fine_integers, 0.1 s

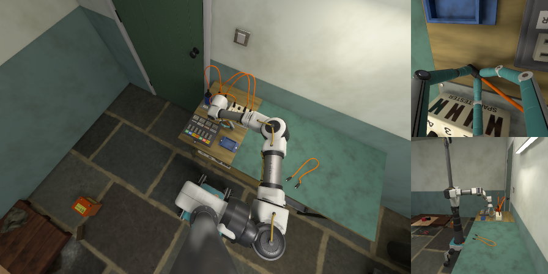R 557 100 23, 11 -34 -94, 48 84 -25, 13, tips 0 -22 199, 9 2 197, -8 1 196. Base. Camera 43 25 1069, 32 17 -93, 47 -88 0
55673,10004,2280,7012,28339,-4544,1350,0,-2189,19947,932,163,19666,-806,74,19563,0,0,0

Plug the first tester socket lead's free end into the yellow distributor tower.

55665,9977,2245,7013,28342,-4542,1036,0,-1907,19977,-661,-136,19064,796,-221,18964,-2,10,0
